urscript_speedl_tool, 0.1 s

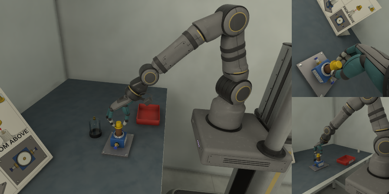R -79 417 584, 1 100 -1, -99 1 -13, 28, tips 12 19 105, 18 59 105, 3 59 105. Base. Camera 1371, 2 46 89, 100 -5 0

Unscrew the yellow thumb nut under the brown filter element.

speedl(in_tool([0.000, 0.000, 0.000, -0.02, -0.02, 1.27]), a=5)
rq_move(167)
set_thumb([0.000, 0.000, 0.000])
set_index([0.000, 0.000, 0.000])
set_middle([0.000, 0.000, 0.000])
set_base([0.000, 0.000, 0.00])
